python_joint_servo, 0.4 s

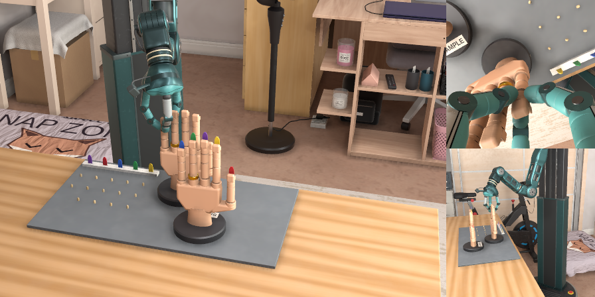R joints 30 12 119 11 -91 166, 431 -207 1053, 1 0 -100, -98 21 -1, 10, tips 0 -12 151, 12 7 150, -13 7 151. Torso joints 832. Base. Camera 1778 -823 1792, -76 44 -48, 50 87 1
arm.servo_j([0.526, 0.209, 2.071, 0.189, -1.595, 2.891])
arm.gripper.move(0.010)
arm.move_thumb(0.000, -0.012, 0.151)
arm.move_index(0.012, 0.007, 0.150)
arm.move_middle(-0.013, 0.007, 0.151)
torso.move(0.832)
base.move(0.000, 0.000, 0.000)

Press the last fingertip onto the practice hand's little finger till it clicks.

arm.servo_j([0.528, 0.198, 2.037, 0.189, -1.558, 2.880])
arm.gripper.move(0.007)
arm.move_thumb(0.000, 0.008, 0.139)
arm.move_index(-0.013, -0.004, 0.134)
arm.move_middle(0.013, -0.008, 0.133)
